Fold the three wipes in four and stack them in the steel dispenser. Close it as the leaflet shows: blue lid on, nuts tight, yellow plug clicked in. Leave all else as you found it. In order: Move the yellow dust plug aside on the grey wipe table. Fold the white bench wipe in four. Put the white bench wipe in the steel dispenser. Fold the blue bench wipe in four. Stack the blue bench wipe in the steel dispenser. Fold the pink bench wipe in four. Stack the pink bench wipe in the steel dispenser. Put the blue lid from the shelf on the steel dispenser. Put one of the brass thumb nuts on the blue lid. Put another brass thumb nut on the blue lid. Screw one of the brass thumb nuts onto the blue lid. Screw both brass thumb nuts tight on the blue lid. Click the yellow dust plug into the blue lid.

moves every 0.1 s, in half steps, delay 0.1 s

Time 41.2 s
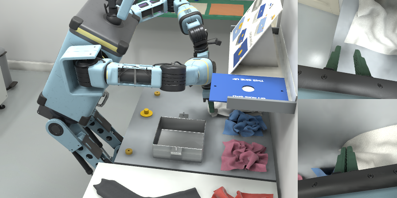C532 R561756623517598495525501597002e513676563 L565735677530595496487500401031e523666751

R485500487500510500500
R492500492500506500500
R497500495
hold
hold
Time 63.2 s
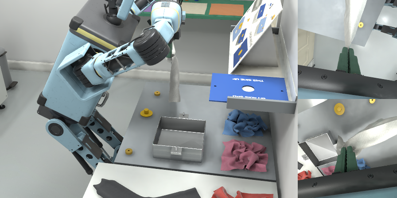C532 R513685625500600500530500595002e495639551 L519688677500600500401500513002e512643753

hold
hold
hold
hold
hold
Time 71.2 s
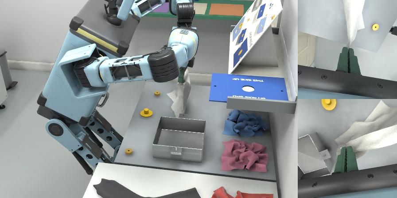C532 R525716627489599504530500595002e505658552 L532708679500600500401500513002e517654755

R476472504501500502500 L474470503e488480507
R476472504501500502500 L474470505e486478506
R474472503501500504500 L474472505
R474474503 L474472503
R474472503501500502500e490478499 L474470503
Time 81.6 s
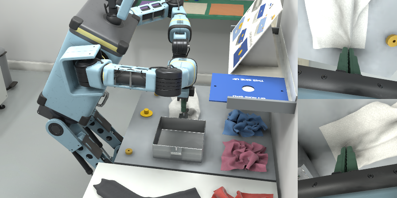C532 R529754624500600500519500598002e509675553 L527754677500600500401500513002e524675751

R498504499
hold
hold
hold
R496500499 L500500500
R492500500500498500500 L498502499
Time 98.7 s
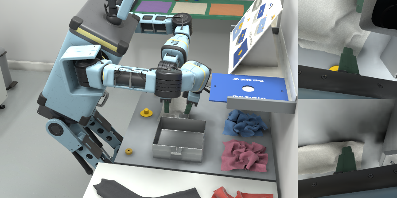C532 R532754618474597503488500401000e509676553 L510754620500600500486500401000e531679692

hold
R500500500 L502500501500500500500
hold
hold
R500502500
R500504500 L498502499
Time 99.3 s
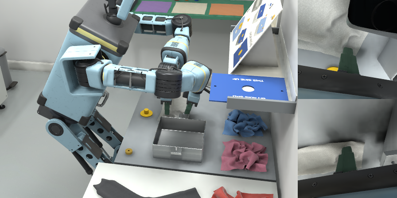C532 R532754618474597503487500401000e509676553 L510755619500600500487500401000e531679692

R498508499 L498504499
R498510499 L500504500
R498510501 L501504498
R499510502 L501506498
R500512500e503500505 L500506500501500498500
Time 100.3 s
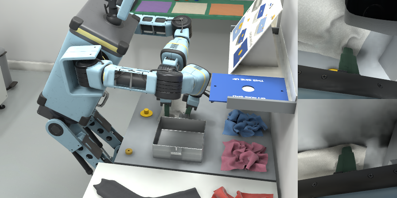C532 R532759618474597503487500401000e509678553 L510757619501600500487500401000e531680691

R500508500 L500504500
R500500500 L500500500
hold
hold
hold
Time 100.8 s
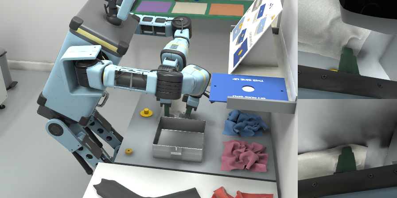C532 R532759618474597503486499401000e510678554 L510757619501600500487500401000e531681691

hold
hold
hold
R498504499
hold
R498506499
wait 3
L500500500502498501500
L500502500
L501504498
L500506500
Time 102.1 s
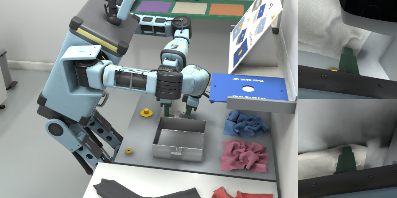C532 R532759618475597503486499401000e510678554 L510758619500600501488501401000e531681690

L500508500
L500508500499500502500
L501508498
L501506498
L498506499
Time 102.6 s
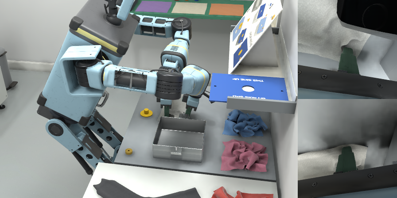C532 R532759618475597503486499401000e510678554 L510759619500600501488500401000e531682690

R498504499 L500506500
L500500500
hold
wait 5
L496500501
R498506499 L492502500
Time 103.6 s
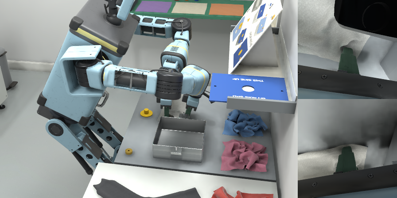C532 R532759618475597503486499401000e510678554 L510760619500600501488500401000e531683690

L490502499
L489502501
L487502501
L487502501
L487502501
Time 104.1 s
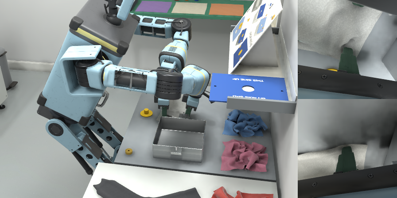C532 R532759618475597503486499401000e510678554 L507760619500600500488500401000e530683690

L489502501
R500504500 L489502501
L487502501
R498506499 L487502501
L488502499
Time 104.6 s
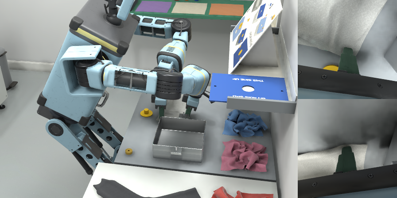C532 R532759618475597503486499401000e510678554 L504760619500600500487500401000e530683689

L492502500
hold
R500504500
hold
R500506500
hold
R500500500 L500496500
R500492500502498501510 L500486500500502500510
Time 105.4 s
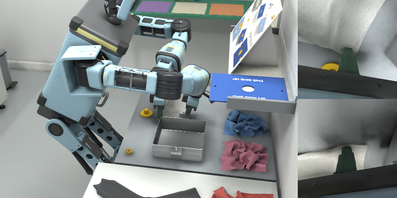C532 R532759618474597503486499401000e510678554 L502760619500600501488500401000e530683688

R501480502502500499507 L503474505498502499508
R503470505501502498515 L507468510499502498515
R506468516499502496500 L514466523499504496500
R508470531500504494520 L522468540499506496525
R510474544500506494500 L528476554499504496500
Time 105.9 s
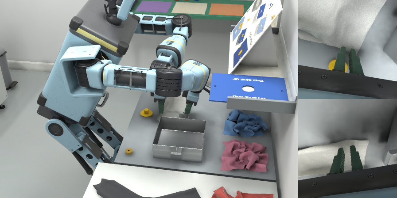C532 R533752622478597504485500401024e510674555 L505752624502600499484500401024e532677695

R511482551498506493505 L529484558499504496506e507476556
R511492551498506493500 L528492556500506494500
R509500548498506491505 L527500553500508492504
R508510544498506491500 L523510550500506494500
R509514540500506494500 L520514545498506493500
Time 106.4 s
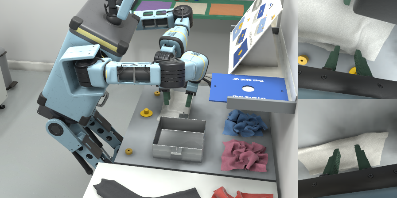C532 R535750634484599503480500402034e513672564 L512750638508600498479500402034e533673708

R507516533499506496500 L516516538500506494500
R506512523499504496500 L511514528499504496500
R503508511 L506508514
R501504504501502498500 L503504505
hold
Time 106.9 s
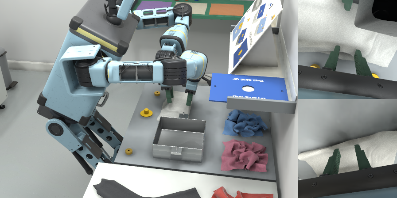C532 R537753640488599503476500403034e515674571 L516753646511599497476500403034e533674717

hold
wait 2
R500502500 L502502501
R498506499 L502506501
R498510499 L502510501
R498510499 L504512499
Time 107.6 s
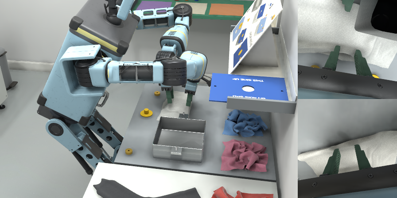C532 R537754640488599503476500403034e515674571 L516754646511599497476500403034e533675717

R500510500 L504512499501500498500
R499512502 L502510501
R498512501 L502510501
R498510499 L502512501e500500494
R500510500 L500512500
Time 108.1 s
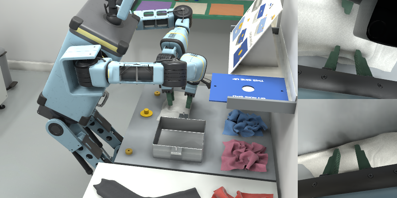C532 R536757640488599503476500403034e515676571 L517757646512599497476500403034e533677717

R500510500 L500510500
R500510500 L500510500
R500508500 L500508500
hold
hold
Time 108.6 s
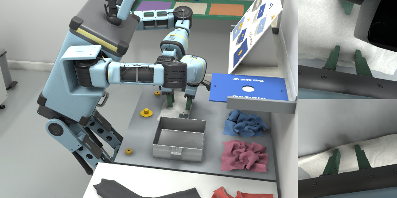C532 R536760640488599503476500403034e515678571 L517759646512599497476500403034e534678716

hold
R500502500 L500502500
R500504500 L500504500
R500506500 L500506500
R500508500 L500506500
R500508500499500502490 L500506500500500500490
hold
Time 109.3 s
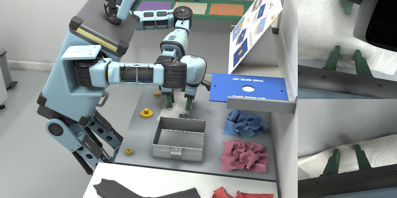C532 R536760641489599503476500403035e515678572 L517760646512599497476500403034e534678716

hold
R501506498500500500497 L502506501502500501497
hold
hold
R500506500500500500490 L501506502500500500490
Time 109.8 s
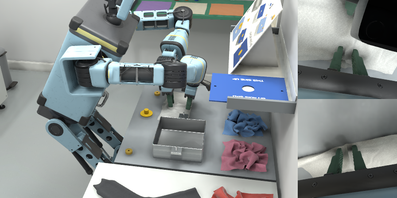C532 R536760641488599503476500403022e515678572 L517760645512599497476500403022e534678716

hold
R500506500500498500497 L499506502
hold
R500506500500500500495 L499506502500500500494
R500506500500500500495 L499506502500500500494
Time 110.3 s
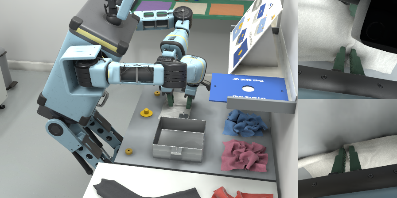C532 R536760640489599503476500403010e515678572 L517760645512599497476500403012e534678716

hold
hold
hold
R500506500501500502490
hold
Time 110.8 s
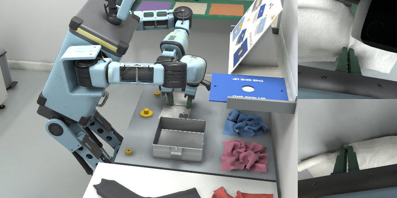C532 R536760641488599503476500403004e515678572 L517760645512599497476500403004e534678716

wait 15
R501508498
hold
L501508502502500501495
R501506498
L500506500
hold
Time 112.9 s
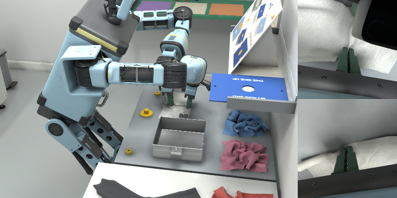C532 R536760641488599503477500403004e515678572 L517760645512599497476501403003e534678716

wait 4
R500500500 L499500502
R500492500498502499500 L499490502
R501476498 L500476500
R501464498 L498464499498500501500
R499456498501502498500 L498458499
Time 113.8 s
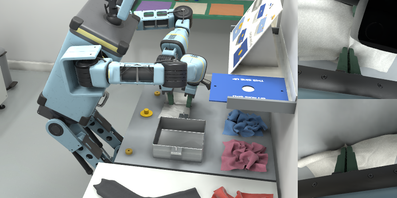C532 R536758641488599503476500403002e515676572 L517757646512599498476501403003e534677716

R499454498 L498456501
R499452496500506500500 L498454499500504500500
R497454495500508500500 L497454497500508500500
R495452495500508500500 L494452498501510502500e495466503
R492452492500510500500 L492452498501510502500
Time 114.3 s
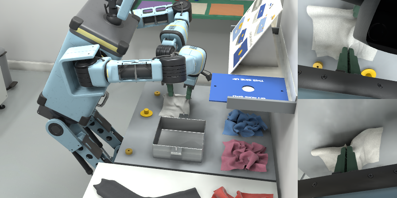C532 R535745640489599503472500404002e514669569 L517745645512599496473499404003e533670719

R491454489500510500500 L493454496500510500500
R489456487500510500500 L493456496500510500500
R489460487500512500500 L491460495500510500500
R489462487500514500500 L491464495500512500500
R486466484500514500500 L490466493500516500500
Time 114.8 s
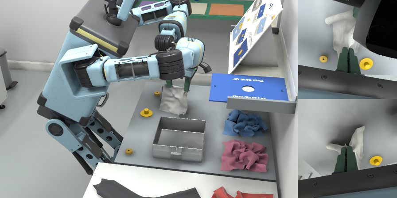C532 R533733637489599505463500407002e511662564 L515732644511599495464499407003e531662720

R486468482500516500500e484472477 L490470493500518500500
R485470481500518500500 L488470490500518500500
R483472481500518500500 L488472490500516500500
R483476481500516500500 L488476490500514500500
R485480481500514500500 L490482491502514501500
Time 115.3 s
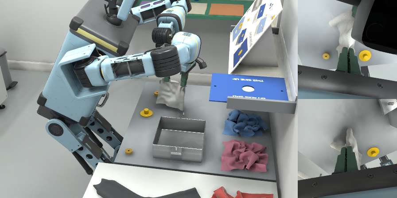C532 R528724632490599507449501414002e507656557 L512724642511599493450499414003e530658719

R488486484498510501500 L491486493501512502500e497488495
R493490490499508502500 L495490496499508502500
R497496495500504500500 L498496499
L500500500500500500500
hold
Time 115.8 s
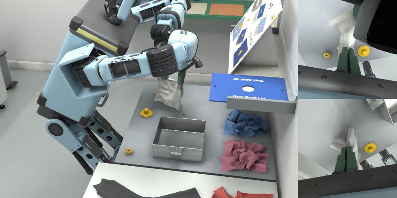C532 R525721629490599507441500419002e504653553 L510720640509599492442499419003e530656718

hold
hold
hold
hold
hold
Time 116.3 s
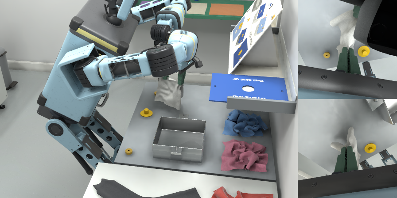C532 R526721629490599507441500419002e504653553 L510720640510599492442499418003e530656717

hold
hold
hold
hold
hold
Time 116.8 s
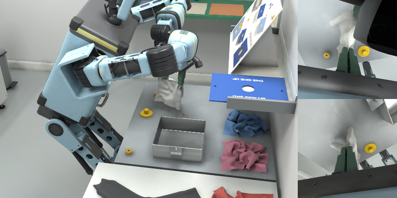C532 R526721629490599507441500419002e504653553 L510720640510599492442499418003e530656717

hold
hold
R499500502 L499500502 B500499500
R501500504 L500500506 B500497500
R502500509 L499500510 B500495500
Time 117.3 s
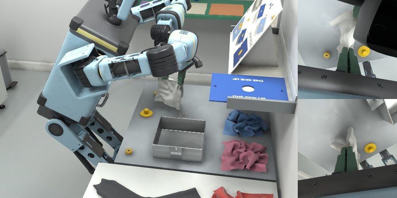C532 R525721629490599507441500419002e504653553 L510720640510599492442499418003e530656717

R503500511 L501500513 B500494500
R504500516 L501500517 B500492500
R503500519 L502500521 B500490500
R502500521 L502500523 B500488500
R504500524 L501500525 B500487500
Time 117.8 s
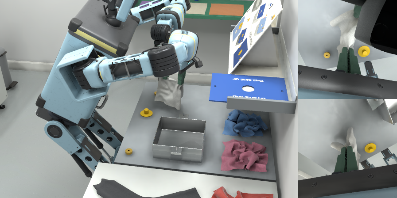C532 R525721629490599507441500419002e506653553 L510720641510599492442499418003e529657718

R505500526 L503500528 B500486500
R504500528 L502500530 B500485500
R504500530 L504500530 B500484500
R504500530 L504500530 B500484500
R506500531 L502500530 B500484500
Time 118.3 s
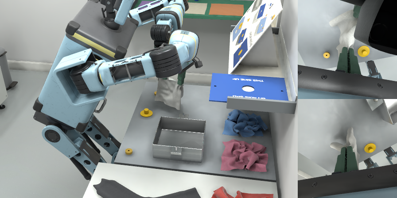C532 R525721629490599507441500419002e507654552 L510720640510599492442499418003e527657719

R506500531 L503500532 B500485500
R504500528 L504500530 B500485500
R505500526 L503500528 B500486500
R504500524 L501500525e489496530 B500487500
R504500524 L502500523 B500488500
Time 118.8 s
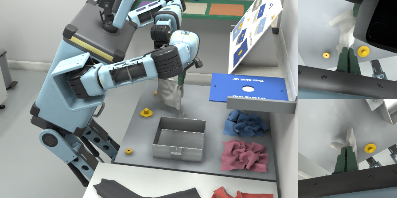C532 R525721628490599507442500419002e508654551 L510720640510599492442499418003e523659719

R502500521 L502500521 B500490500
R504500516 L501500519 B500491500
R503500513 L502500515 B500493500
R502502509 L501500511 B500495500
R503500505 B500497500
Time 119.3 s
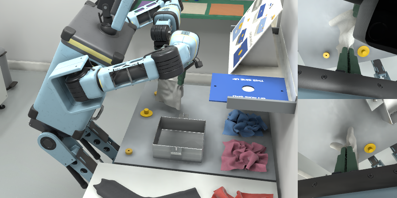C532 R525721628490599507442500419002e508654551 L510720640510599493442500418003e520659720

R501500502
hold
hold
R500500500 L500500500
hold
